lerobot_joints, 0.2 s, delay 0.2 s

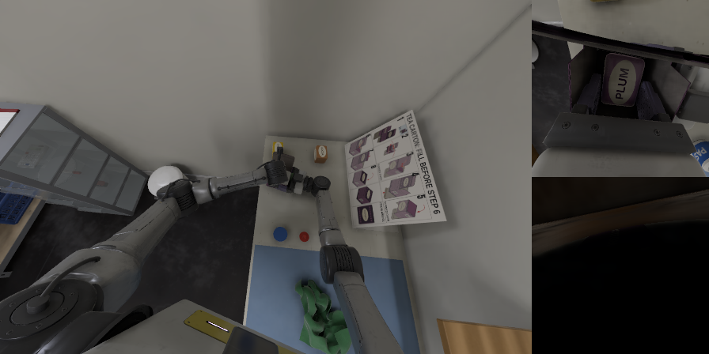R joints 32 -6 -17 37 93 -74 70, 540 61 45, -2 99 -12, -100 -3 0, 85. L joints 38 20 -63 90 25 -82 59, 529 73 64, 35 1 -94, 3 -100 0, 56. Torso joints 433. Head 20 66. Camera 216 20 779, 38 14 -92, 34 -94 0
{"right_j1.pos": 31.9, "right_j2.pos": -5.8, "right_j3.pos": -16.8, "right_j4.pos": 36.7, "right_j5.pos": 93.0, "right_j6.pos": -74.3, "right_j7.pos": 70.0, "right_grip.pos": 90, "left_j1.pos": 38.0, "left_j2.pos": 19.7, "left_j3.pos": -62.9, "left_j4.pos": 90.0, "left_j5.pos": 24.9, "left_j6.pos": -81.9, "left_j7.pos": 59.5, "left_grip.pos": 60, "t1.pos": 433.1, "pan.pos": 19.7, "tilt.pos": 66.3}

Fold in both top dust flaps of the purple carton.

{"right_j1.pos": 31.9, "right_j2.pos": -5.8, "right_j3.pos": -16.8, "right_j4.pos": 36.6, "right_j5.pos": 92.9, "right_j6.pos": -74.2, "right_j7.pos": 69.7, "right_grip.pos": 87, "left_j1.pos": 38.5, "left_j2.pos": 20.0, "left_j3.pos": -62.5, "left_j4.pos": 91.8, "left_j5.pos": 25.4, "left_j6.pos": -83.7, "left_j7.pos": 59.7, "left_grip.pos": 71, "t1.pos": 432.9, "pan.pos": 19.6, "tilt.pos": 66.3}
